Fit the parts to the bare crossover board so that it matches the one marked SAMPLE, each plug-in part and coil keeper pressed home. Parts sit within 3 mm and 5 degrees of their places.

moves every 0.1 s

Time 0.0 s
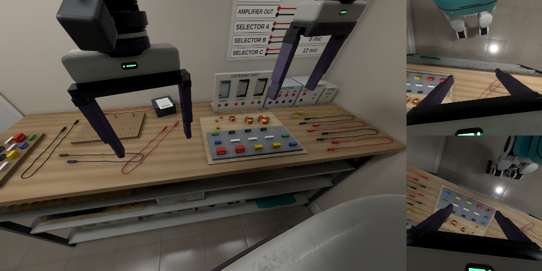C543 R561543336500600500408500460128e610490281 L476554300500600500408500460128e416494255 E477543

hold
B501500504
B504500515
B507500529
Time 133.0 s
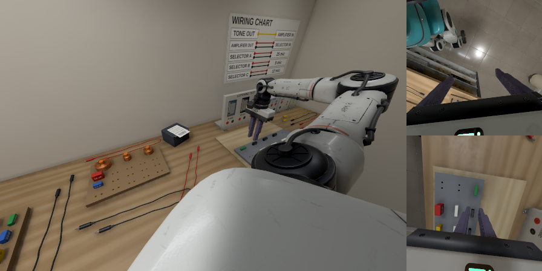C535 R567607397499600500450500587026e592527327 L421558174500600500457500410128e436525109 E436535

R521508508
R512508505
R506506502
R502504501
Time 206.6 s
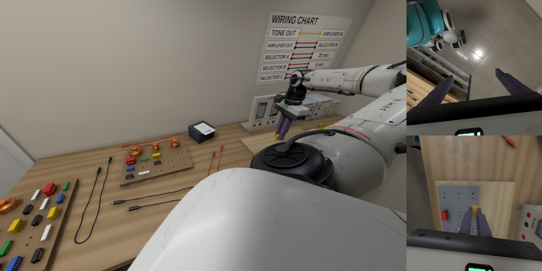C535 R591597382500600500480500598014e600517308 L421557174500600500457500410128e436525109 E436535

R499500500 B500500573
L500500499 B500500576
B500500577
B500500576
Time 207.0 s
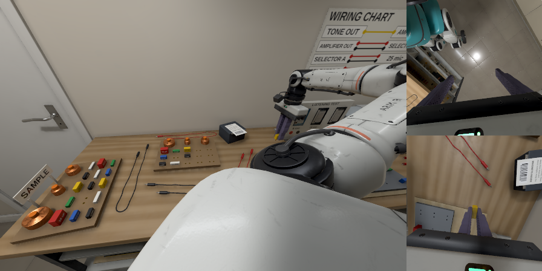C535 R591597382500600500480500598014e599517309 L421557174500600500457500410128e436525109 E436535

B500500574
B500500570
B500500564
R501500500 B500500556
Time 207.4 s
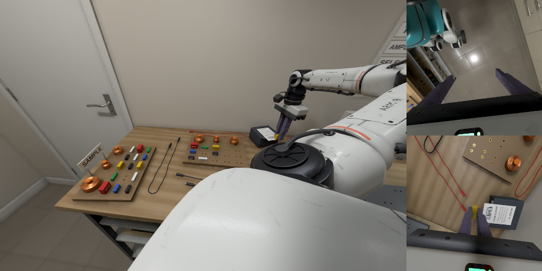C535 R591597382501600500480500598014e599517309 L421557174500600500457500410128e436525109 E436535

B500500547
L500500501 B500500538
R501500500 B500500528
B500500517
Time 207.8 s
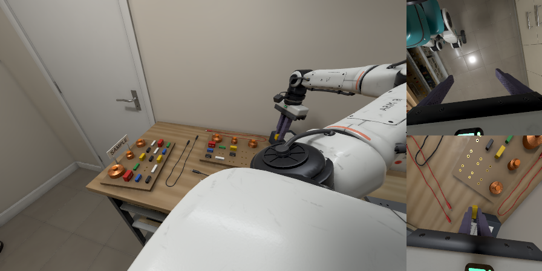C535 R591597382501600500480500598014e599517309 L421557174500600500457500410128e436525109 E436535

R502500499 L500500501 B500500508
B500500509
R500500500 B500500516
B500500518
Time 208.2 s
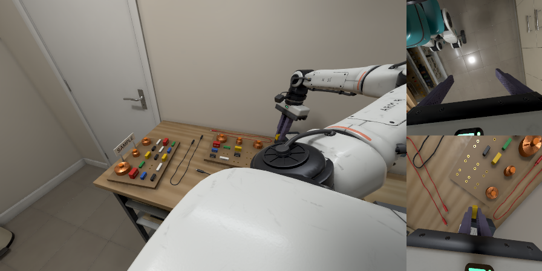C535 R592597382500600500480500598014e600517308 L421557174500600500457500410128e436525109 E436535

hold
hold
hold
hold
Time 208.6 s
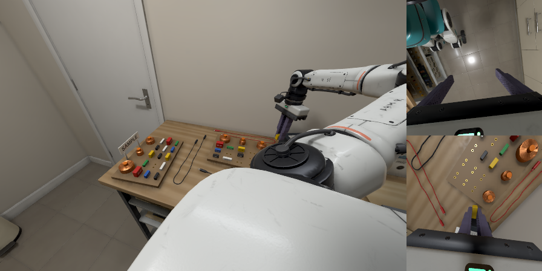C535 R592597382500600500480500598014e600517308 L421557174500600500457500410128e436525109 E436535

hold
R494501497500502500500
R486501494500504500500
R477502490500507500500
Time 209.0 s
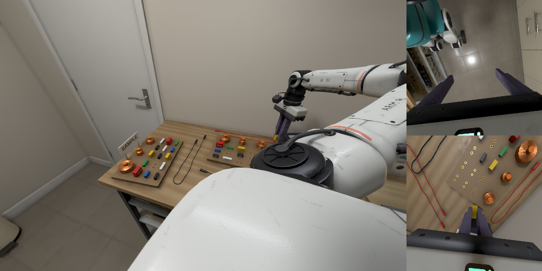C535 R589597381500600500483500599014e600516307 L421557174500600500457500410128e436525109 E436535

R469502486500510500500
R463502483500511501500
R460503482500512501500
R460505482499512501500
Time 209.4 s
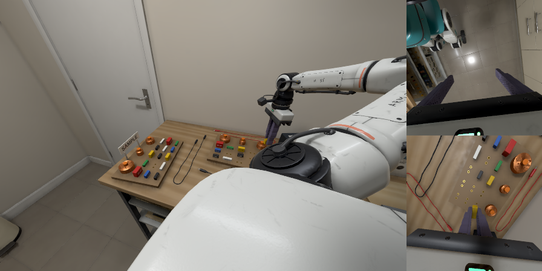C535 R574598374501600501500499600014e599511305 L421557174500600500457500410128e436525109 E436535

R460506482499512501500
R460509482500512501500e496496505
R462512483500512500500e496498508
R469517486500511500500
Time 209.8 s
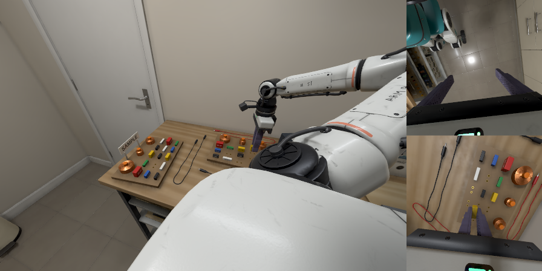C535 R556602366501600500518500598014e596509308 L421557174500600500457500410128e436525109 E436535

R477521490500510501500
R487519494500508501500
R494515497500505501500
R498509499
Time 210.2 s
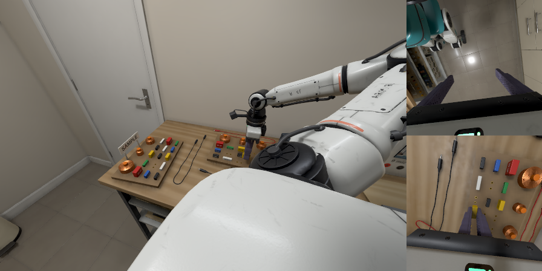C535 R549610363500600500529500596014e594509312 L421557174500600500457500410128e436525109 E436535

R500504500500501500500
R500501501
hold
R500500500
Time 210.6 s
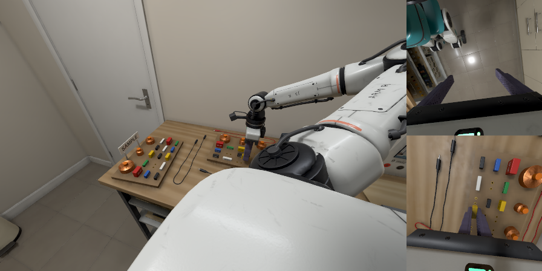C535 R549612363500600500530500595014e594509313 L421557174500600500457500410128e436525109 E436535

hold
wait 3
R492504503
R485507506
R487508506
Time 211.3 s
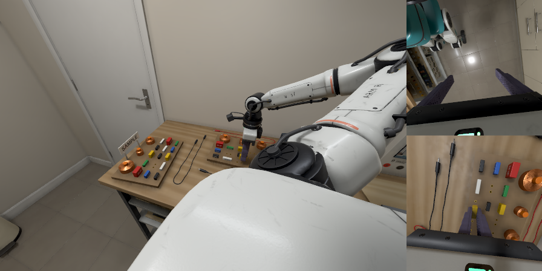C535 R546613364500600500530500595014e593510317 L421557174500600500457500410128e436525109 E436535

R492508503
R497507501
R500505500
R500505500
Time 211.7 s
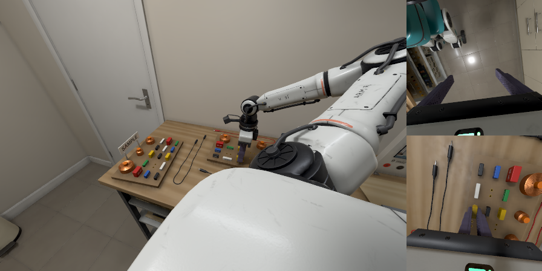C535 R544616365500600500530500595014e591511319 L421557174500600500457500410128e436525109 E436535

R499505500
R500506500
R500506500
hold
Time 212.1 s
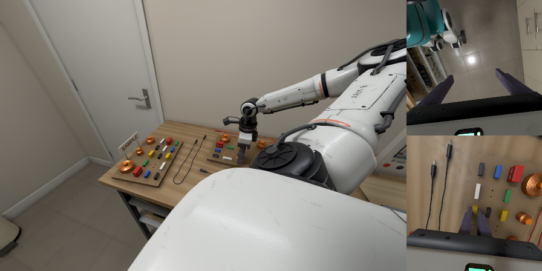C535 R544618365500600500530500595014e591512321 L421558174500600500457500410128e436525109 E436535

hold
hold
R500508500
R500513500
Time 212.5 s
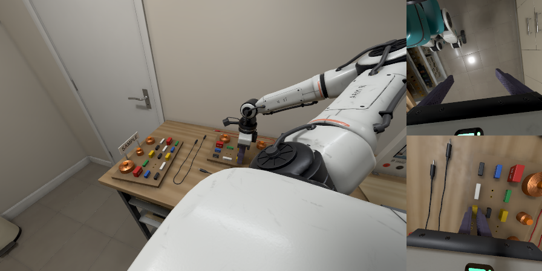C535 R544619365500600501531500595014e591512321 L421558174500600500457500410128e436525110 E436535

R500516500
R500519500
R500517500
hold
hold
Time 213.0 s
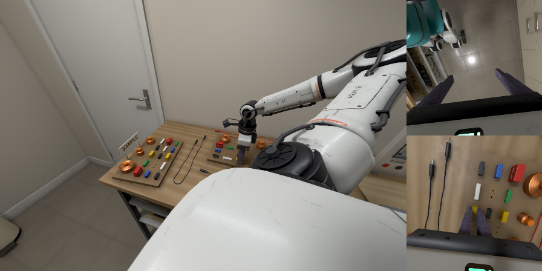C535 R544620366500600500531500595014e590513323 L421558174500600500457500410128e436525110 E436535

R500508500
R500500500
R500498500
hold
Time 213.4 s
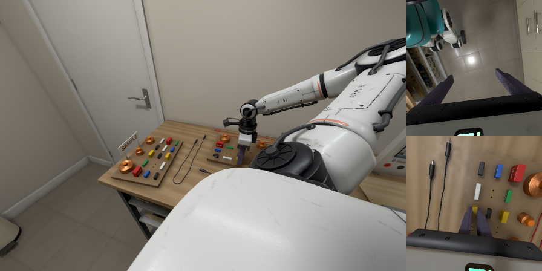C535 R544620364500600500531500595014e590512321 L421557174500600500457500410128e436525109 E436535

hold
hold
R500498500500500500510
hold
hold
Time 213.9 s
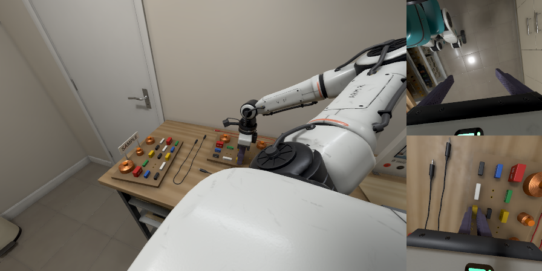C535 R544620365500600500531500595014e590512321 L421557174500600500457500410128e436525109 E436535

hold
hold
hold
R500494500500499500500e503502497
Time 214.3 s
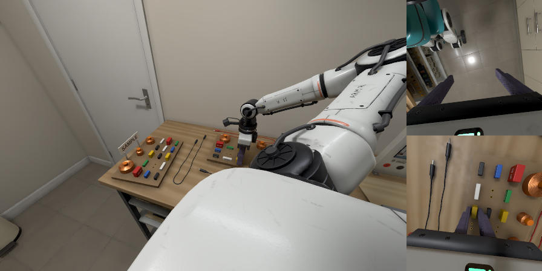C535 R544619365500600500531500595024e590512321 L421557174500600500457500410128e436525109 E436535

R500486500
R501479500500499500500
R503474500
R508475500500498500500
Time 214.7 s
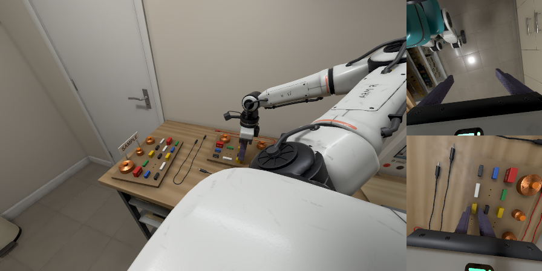C535 R545611365500600500529500596024e592510317 L421558174500600500457500410128e436525109 E436535

R515480501499498500503
R520489503499498500500
R520497504
R512501502
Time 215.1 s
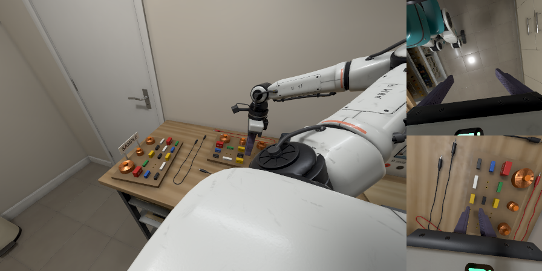C535 R552605366500600500526501597027e595509311 L421558174500600500457500410128e436525109 E436535

hold
R501500500
hold
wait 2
B499500499
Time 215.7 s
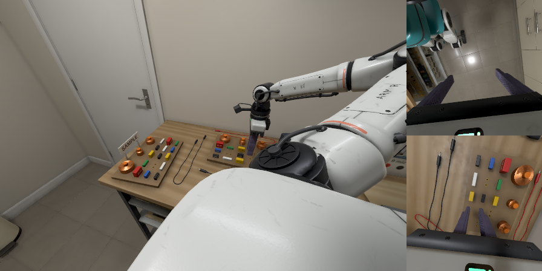C535 R553605366500600500526500596027e595509311 L421558174500600500457500410128e436525109 E436535

B494500491
B484500477
B472501462
R503500499 L502499500 B463502449
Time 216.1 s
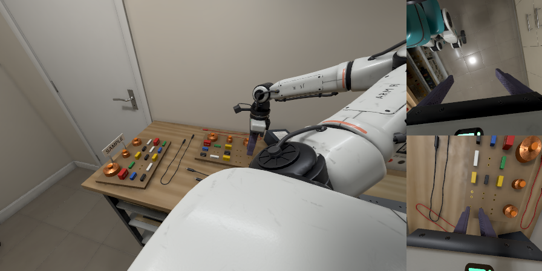C535 R554605366500600499526501596027e591509313 L421558174500600500457500410128e436525108 E436535

B456502439
R501500499 L500500500 B452503433
B452503432
B455503436
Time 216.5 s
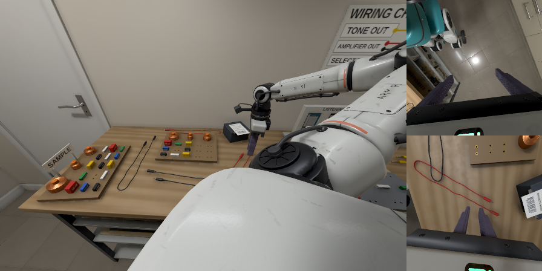C535 R554605366500600500526500596027e590509313 L421557174500600500457500410128e436525108 E436535

B460502443
B467502454
B477501468
R498500500 B489500484
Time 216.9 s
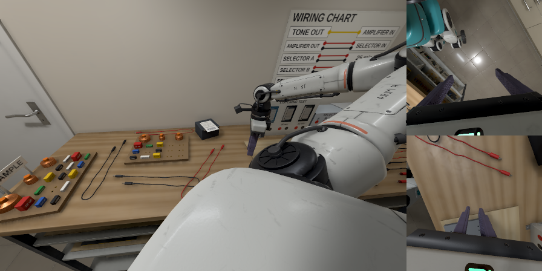C535 R553605366499600500526500596027e593509311 L421557174500600500457500410128e435525109 E436535

R497500501500500499500 L498501500 B496500493
L498501500 B495500492
B493500490
hold
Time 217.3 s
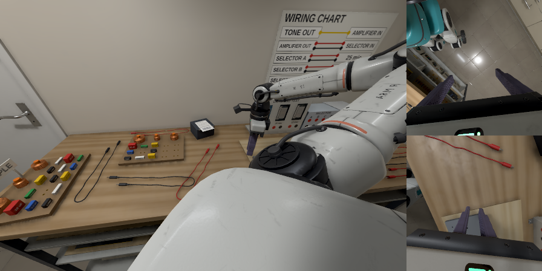C535 R553605366500600500526500596027e594509311 L421558174500600500457500410128e435525109 E436535

R500500500
hold
hold
R501500500
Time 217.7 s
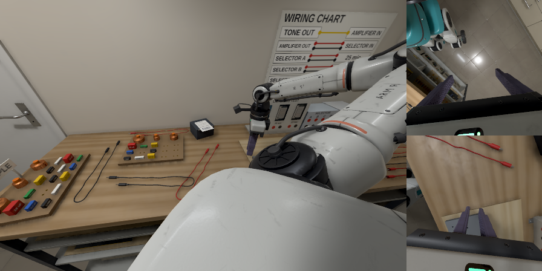C535 R553605366500600500526500596027e595509311 L421558174500600500457500410128e436525109 E436535

hold
hold
L500500500
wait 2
R507500501500499500500
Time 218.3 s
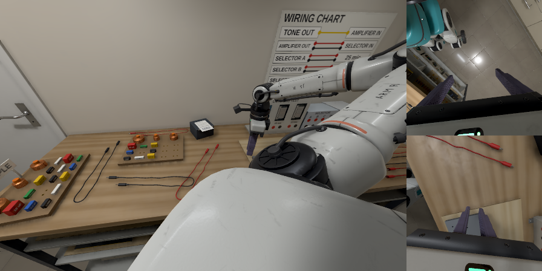C535 R553605366500600500526500596027e595509311 L421558174500600500457500410128e436525109 E436535

R515500502500498500500
R526500503500497500500
R535500505500496500500
R542500505500495500500
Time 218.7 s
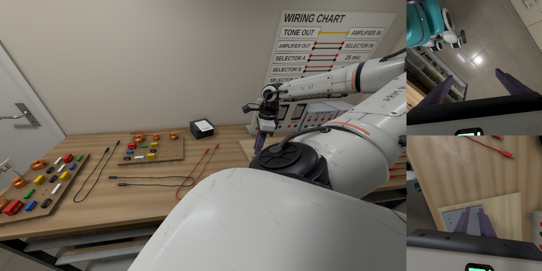C535 R564605368500600500522500598027e597509307 L421558174500600500457500410128e436525109 E436535

R546500506500494500500
R547500506500493500500
R548500506500494499500e508511491
R548500506500494499500
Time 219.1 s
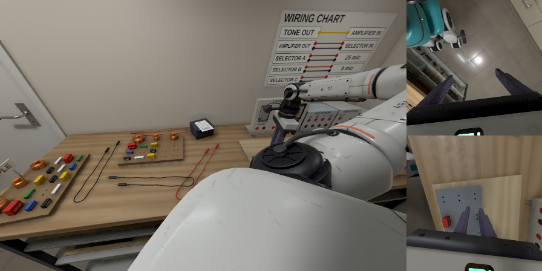C535 R585605370500600500513500599027e601513301 L421558174500600500457500410128e436525109 E436535

R548500507500494499500
R548500507500494499500
R547500506500493500500
R547500506501493500500
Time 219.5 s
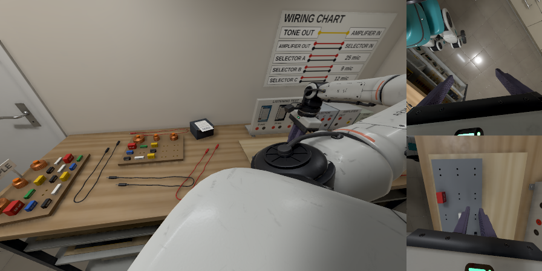C535 R606605373499600499503501600027e603518301 L421558174500600500457500410128e436525109 E436535

R547500507501494499500
R548501507500494499500
R547503506500494499500
R541506505500494499500
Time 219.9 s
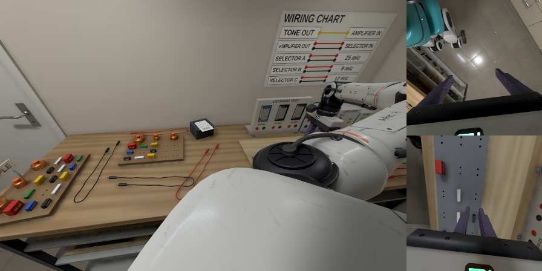C535 R627606376499600500494500600027e603525306 L421558174500600500457500410128e436525109 E436535

R533508505500495499500
R522510504
R513510502500499499500
R506507501
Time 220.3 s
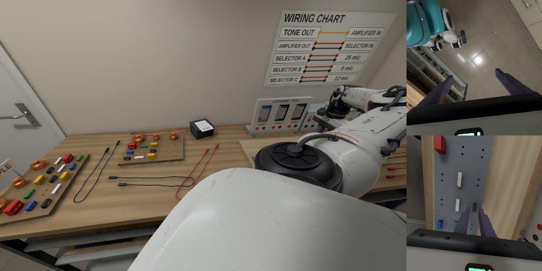C535 R637610378499600499489500599027e601532313 L421558174500600500457500410128e436525109 E436535

R502504501
hold
hold
hold
hold
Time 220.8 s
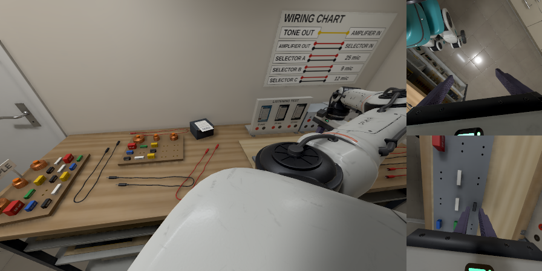C535 R638611378500600499489500599027e601533314 L421558174500600500457500410128e436525109 E436535

hold
R500507500
R499514499
R498517500
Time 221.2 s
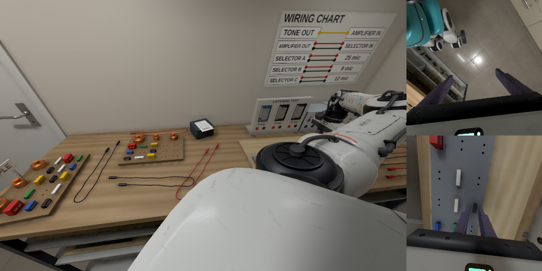C535 R637615378500600500489500599027e601534313 L421558174500600500457500410128e436525109 E436535

R498516500
R498512500
R499506500
R500502500
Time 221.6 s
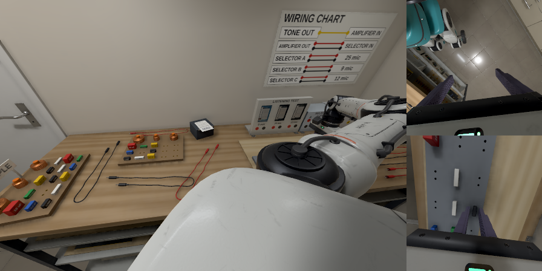C535 R637619378500600500489500599027e601536314 L421558174500600500457500410128e436525109 E436535

R500501500
hold
R500500500501500500473
hold
hold
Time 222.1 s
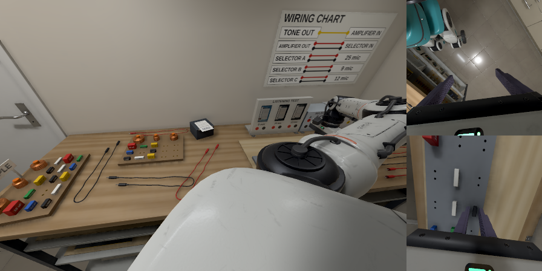C535 R637619378500600500489500599027e602536313 L421558174500600500457500410128e436525109 E436535

hold
hold
hold
hold
hold
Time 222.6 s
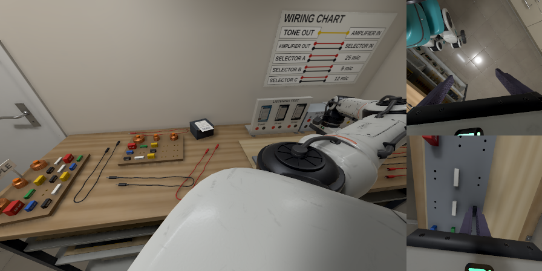C535 R637619378500600500489500599011e602536313 L421558174500600500457500410128e436525109 E436535

R500493500
R499485500
R494475500
R487469501e501482492
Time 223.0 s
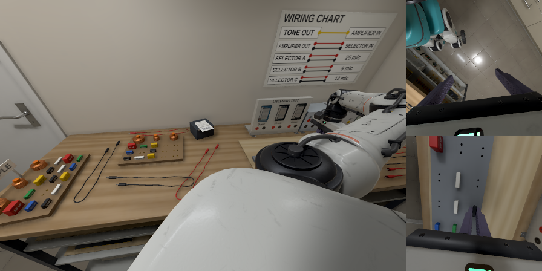C535 R635611378500600500489500599011e602532312 L421558174500600500457500410128e436525109 E436535

R474471503e501480490
R460478505e500479490
R451487506e499482492
R448495505
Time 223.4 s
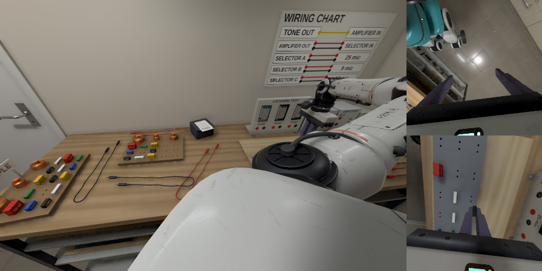C535 R617603380501600500489500599011e602523307 L421557174500600500457500410128e436525109 E436535

R448499505
R448500506
R448500506
R448500506
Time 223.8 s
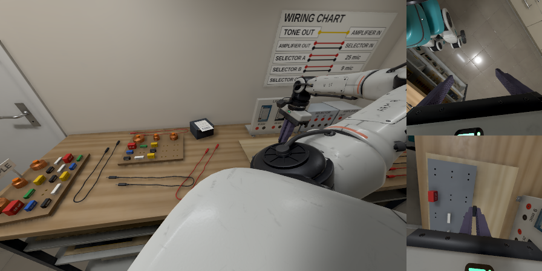C535 R594602382500600500489500599011e600518308 L421557174500600500457500410128e436525109 E436535

R448500506e494498513
R448500506
R448500506
R448500506
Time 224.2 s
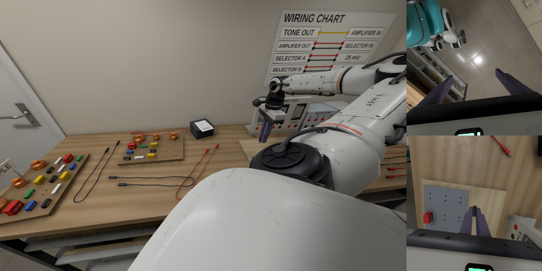C535 R571603385500600500489500599011e596516315 L421558174500600500457500410128e436525109 E436535

R448500506
R448500506
R449500506e485507525
R449500506500499500500e484509525
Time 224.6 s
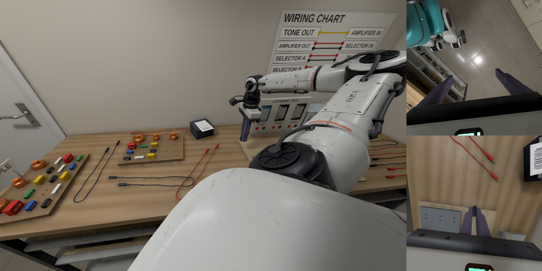C535 R548603387500600500489500599011e590517325 L421558174500600500457500410128e436525109 E436535

R448500506e482511526
R448500506
R449500506
R449501506
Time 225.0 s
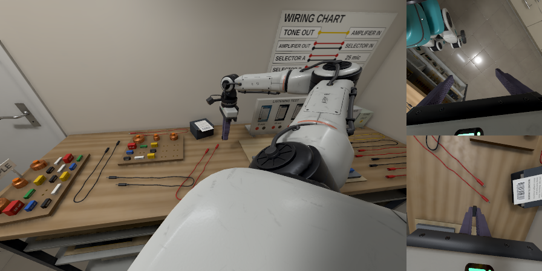C535 R525603389501600500488500599011e580523337 L421558174500600500457500410128e436525109 E436535

R448500506500500501500
R448500506
R448500506
R448500506
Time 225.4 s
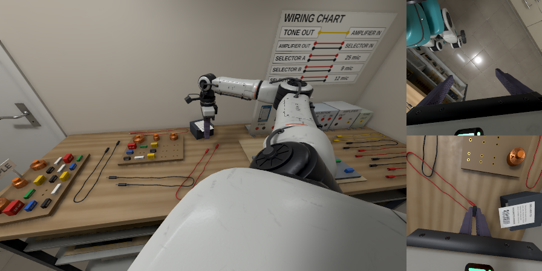C535 R502603392500600499488501599011e566536349 L421558174500600500457500410128e436525109 E436535

R448500506
R449500506
R448500506e446526511
R448501506
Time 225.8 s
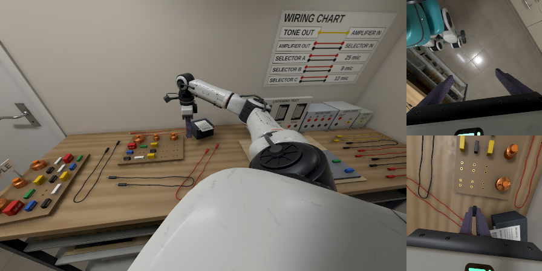C535 R479603394500600499488501599011e544551355 L421558174500600500457500410128e436525109 E436535

R448504506
R450508505
R458512505
R469516504
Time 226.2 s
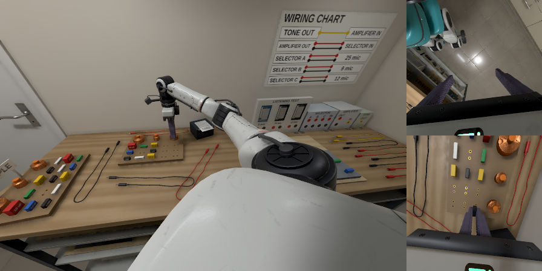C535 R459607396500600499488501599011e521555355 L421558174500600500457500410128e436525109 E436535

R482516503
R492514502
R498510501
R500505500
